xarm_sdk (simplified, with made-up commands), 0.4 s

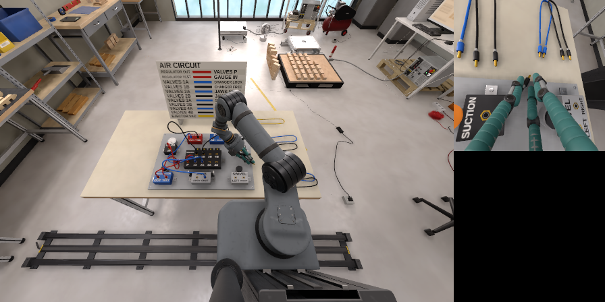R 461 22 32, -23 -62 -75, -59 -52 61, 25. Base. Head 0 57. Camera 10 168 841, 54 0 -84, 0 -100 0
arm.set_servo_cartesian([461.2, 22.1, 31.6, 140.7, -14.3, -37.1])
arm.set_gripper_position(164)
base.move(0.0, 0.0, 0.0)
head.move(-0.1, 57.2)

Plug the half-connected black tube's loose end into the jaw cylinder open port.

arm.set_servo_cartesian([463.7, 23.0, 21.6, 141.3, -14.4, -36.8])
base.move(-0.1, 0.2, 0.0)
